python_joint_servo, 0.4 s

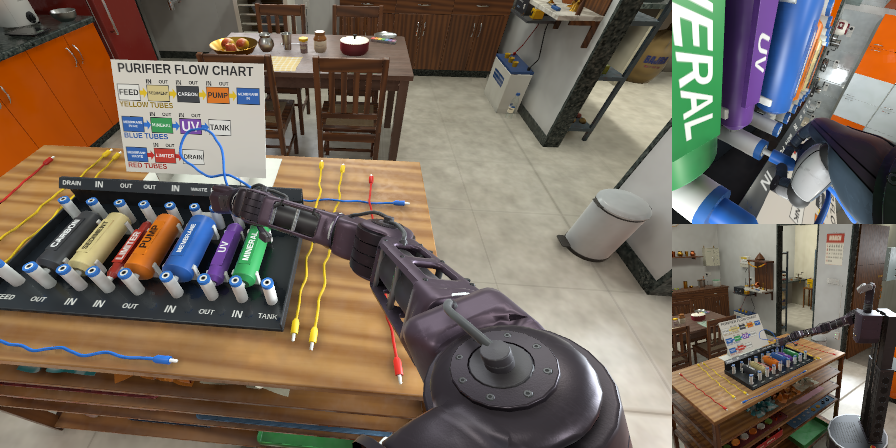R joints 52 32 -56 63 15 -26 -29, 721 -241 108, 71 -53 -46, 58 82 -6, 1, tips 15 30 89, 15 51 91, 6 37 53, -8 37 47, -18 35 43. Torso joints 753. Base. Head -41 46. Camera 113 -55 616, 53 -45 -72, -65 -76 0
arm.servo_j([0.906, 0.556, -0.974, 1.094, 0.256, -0.449, -0.499])
arm.gripper.move(0.001)
arm.move_thumb(0.015, 0.030, 0.089)
arm.move_index(0.015, 0.051, 0.091)
arm.move_middle(0.006, 0.037, 0.053)
arm.move_ring(-0.008, 0.037, 0.047)
arm.move_little(-0.018, 0.035, 0.043)
torso.move(0.753)
base.move(0.000, 0.000, 0.000)
head.move(-0.710, 0.798)

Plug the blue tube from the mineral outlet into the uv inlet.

arm.servo_j([0.888, 0.546, -0.970, 1.068, 0.238, -0.424, -0.494])
arm.gripper.move(0.000)
arm.move_thumb(0.017, 0.046, 0.080)
arm.move_index(0.019, 0.034, 0.078)
